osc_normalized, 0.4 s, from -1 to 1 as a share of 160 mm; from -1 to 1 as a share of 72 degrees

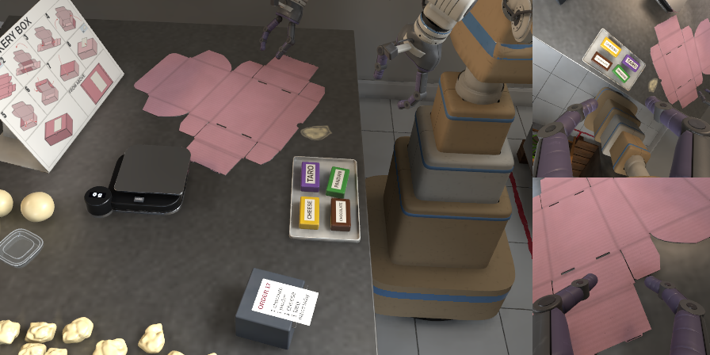R 588 -106 60, 42 52 -74, 62 -76 -19, 59, tips 0 -38 146, 0 38 147. L 339 455 374, 27 -16 -95, 57 -76 29, 60, tips 0 39 146, 0 -38 147. Base. Camera 538 1418 1114, 3 -69 -72, -100 -5 2

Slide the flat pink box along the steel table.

[-0.001, 0.002, 0.001, 0.000, 0.000, 0.000, 0.06, 0.000, 0.000, 0.000, 0.000, 0.000, 0.000, 0.163, 0.463, -0.473, -0.293, -0.031, 0.518, 0.05, 0.000, 0.000, 0.000, 0.000, 0.000, 0.000, 0.000, 0.000, 0.000]
